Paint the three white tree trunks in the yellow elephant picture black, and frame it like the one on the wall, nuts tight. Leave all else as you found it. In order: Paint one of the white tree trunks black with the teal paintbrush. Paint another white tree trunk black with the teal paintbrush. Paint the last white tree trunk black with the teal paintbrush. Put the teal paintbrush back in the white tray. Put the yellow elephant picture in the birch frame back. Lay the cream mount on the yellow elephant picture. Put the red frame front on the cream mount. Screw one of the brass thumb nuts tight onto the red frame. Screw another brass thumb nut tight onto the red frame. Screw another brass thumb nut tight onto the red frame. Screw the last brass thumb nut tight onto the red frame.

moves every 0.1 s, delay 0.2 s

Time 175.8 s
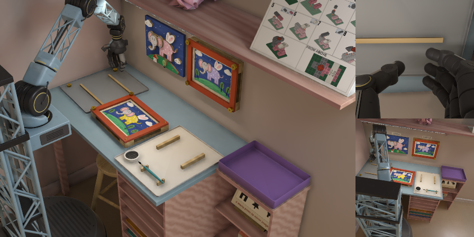C536 R416851871500600501437500577036t500469676i530528678m500528678r470528678e395718777

R489503529501457500500
R490509527501457500500
R492515525501459500500
R495513517501473500500
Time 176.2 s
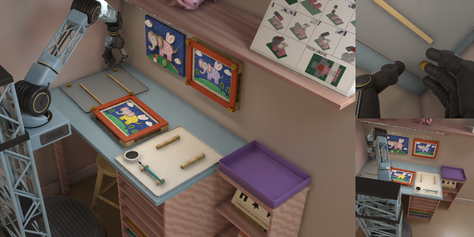C536 R410852885500600500403500524036t500469676i530528678m500528678r470528678e398728783

R498505506500489500500
hold
hold
hold
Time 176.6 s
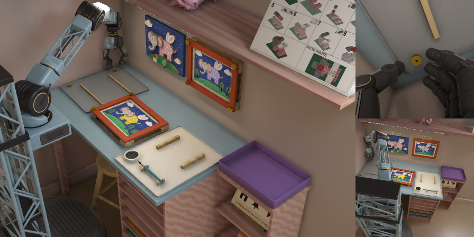C536 R408856892500600500401500483036t500469676i530528678m500528678r470528678e400738787

hold
R497505503501495501500
R495511506501490501500
R496515505501492500500
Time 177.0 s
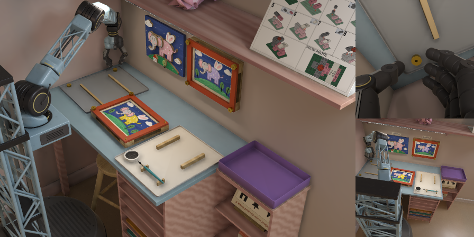C536 R408856892500600500401500483036t500469676i530528678m500528678r470528678e400738787

R498515502
R500515499
R501515500
R500511500
